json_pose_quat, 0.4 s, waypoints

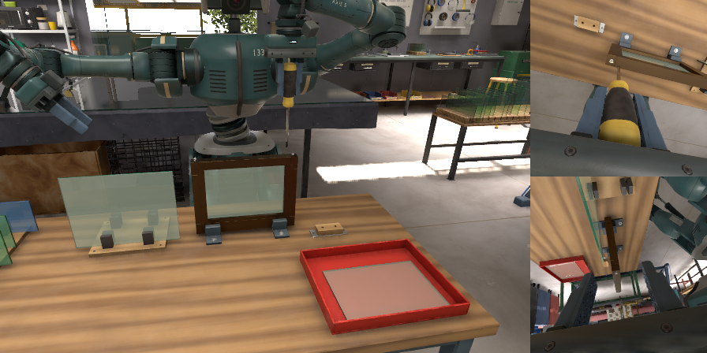R 391 -376 1077, -9 65 -76, -99 -14 0, 53. L 389 89 1138, 1 0 -100, 1 -100 0, 29. Base. Camera 1179 -112 1279, -90 17 -41, 18 98 1
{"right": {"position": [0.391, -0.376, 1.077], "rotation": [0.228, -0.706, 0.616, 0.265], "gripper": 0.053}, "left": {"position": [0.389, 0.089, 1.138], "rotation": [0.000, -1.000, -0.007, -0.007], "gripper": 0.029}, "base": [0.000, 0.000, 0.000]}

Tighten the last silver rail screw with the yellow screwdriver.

{"right": {"position": [0.392, -0.376, 1.076]}, "left": {"position": [0.390, 0.035, 1.141], "rotation": [-0.002, -0.905, -0.426, -0.006], "gripper": 0.001}, "base": [0.000, -0.001, -0.001]}
